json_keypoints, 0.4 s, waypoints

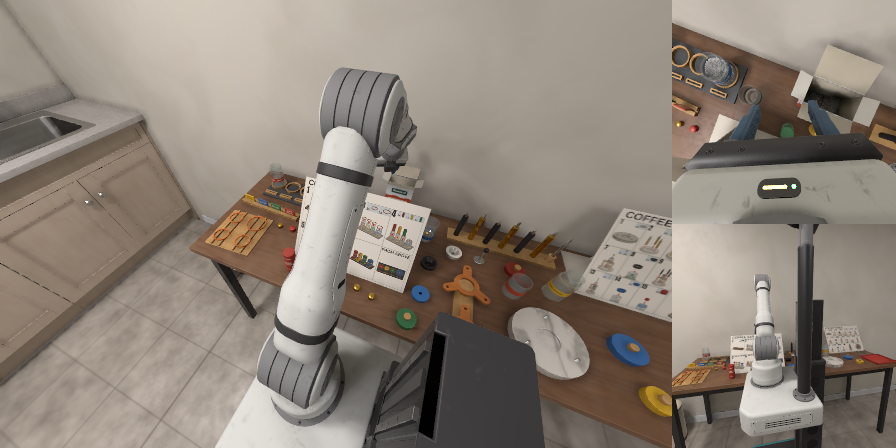R 102 -658 257, 22 -42 -88, -89 -46 0, 68. Base. Head -66 47. Camera -44 77 757, 28 -62 -73, -91 -41 0
{"arm": {"points": [75.8, -606.8, 362.5, 141.5, -637.4, 257.2, 63.0, -677.8, 257.0]}, "base": [0.0, 0.0, 0.000], "head": [-1.149, 0.820]}

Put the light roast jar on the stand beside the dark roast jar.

{"arm": {"points": [-58.5, -581.4, 346.0, -8.5, -632.7, 240.1, -96.2, -642.9, 240.4]}, "base": [0.1, 0.0, 0.000], "head": [-1.148, 0.820]}
